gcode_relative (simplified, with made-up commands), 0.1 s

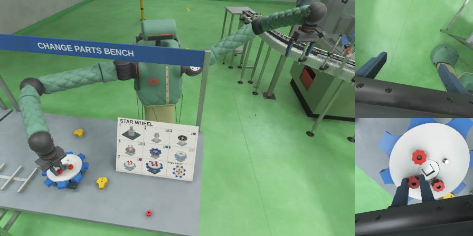R 747 -535 114, 0 0 -100, -77 64 0, 23. L 418 738 515, 0 0 -100, 0 -100 0, 110. Base. Camera 1390 -73 970, -74 12 -66, 14 99 3

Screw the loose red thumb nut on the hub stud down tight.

T1 G91 G1 X-0.1 Y0.6 Z0.0 A0.0 B0.0 C0.9 S0.0
